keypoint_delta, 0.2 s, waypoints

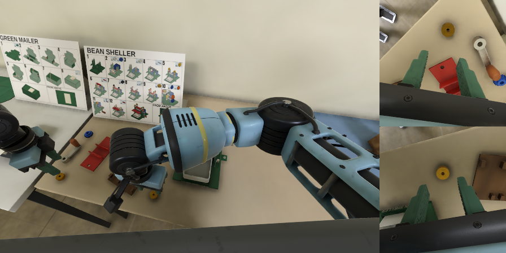R -117 473 156, 0 100 0, -97 0 22, 44. L -425 460 226, 1 100 0, -41 0 91, 44. Base. Head -3 50. Camera 1348, 0 77 64, 100 0 0

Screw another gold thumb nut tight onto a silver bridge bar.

R500500500 L476511493482500488518500512 B500500500
